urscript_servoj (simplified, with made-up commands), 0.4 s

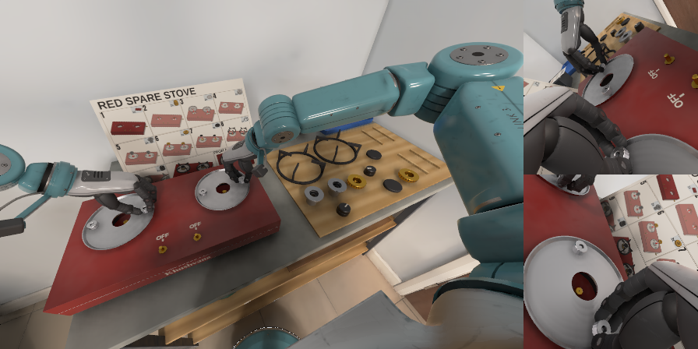R joints 118 42 -110 118 69 -51 44, 510 -109 916, 2 -8 -100, 77 64 -4, 10, tips 14 33 124, 24 58 125, 6 59 125. L joints 112 50 -108 100 128 -45 -49, 511 142 916, 0 -12 -99, -16 98 -12, 11, tips 16 -33 124, 24 -58 126, 6 -60 125. Torso joints 220. Base. Head -23 46. Camera 179 -31 1275, 64 -27 -72, -39 -92 0
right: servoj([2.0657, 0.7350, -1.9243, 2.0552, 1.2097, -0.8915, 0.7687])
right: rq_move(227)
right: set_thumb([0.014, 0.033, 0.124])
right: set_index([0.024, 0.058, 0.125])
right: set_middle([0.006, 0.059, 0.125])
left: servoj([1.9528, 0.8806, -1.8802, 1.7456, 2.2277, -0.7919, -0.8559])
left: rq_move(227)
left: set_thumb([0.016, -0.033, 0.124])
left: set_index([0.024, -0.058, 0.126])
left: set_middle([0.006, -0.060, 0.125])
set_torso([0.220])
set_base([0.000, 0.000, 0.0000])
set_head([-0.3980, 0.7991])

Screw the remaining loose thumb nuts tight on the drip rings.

right: servoj([1.9983, 0.5015, -1.8426, 2.0860, 0.9913, -1.5289, 1.7389])
right: rq_move(255)
right: set_thumb([0.016, 0.047, 0.120])
right: set_index([0.022, 0.051, 0.123])
right: set_middle([0.006, 0.053, 0.122])
left: servoj([1.8034, 0.6217, -1.6746, 1.3126, 2.3666, -1.4260, -1.6121])
left: rq_move(255)
left: set_thumb([0.016, -0.047, 0.120])
left: set_index([0.022, -0.050, 0.123])
left: set_middle([0.006, -0.054, 0.123])
set_head([-0.3957, 0.7996])
